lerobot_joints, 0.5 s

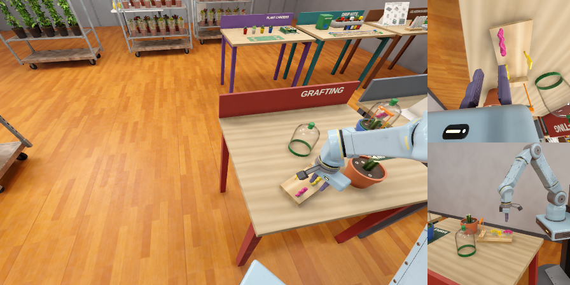R joints -9 29 17 111 -25 49 37, 493 173 135, 0 0 -100, 29 96 0, 27. Torso joints 541. Base. Camera 3 236 680, 54 44 -72, 63 -77 0
{"j1.pos": -8.8, "j2.pos": 28.6, "j3.pos": 17.2, "j4.pos": 110.8, "j5.pos": -25.1, "j6.pos": 49.2, "j7.pos": 37.1, "grip.pos": 38, "t1.pos": 541.4, "forward.pos": 0.0, "left.pos": 0.0, "turn_left.pos": 0.0}

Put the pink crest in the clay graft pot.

{"j1.pos": -12.4, "j2.pos": 31.7, "j3.pos": 15.9, "j4.pos": 110.5, "j5.pos": -24.9, "j6.pos": 45.5, "j7.pos": 43.0, "grip.pos": 38, "t1.pos": 541.4, "forward.pos": 0.0, "left.pos": 0.0, "turn_left.pos": 0.0}
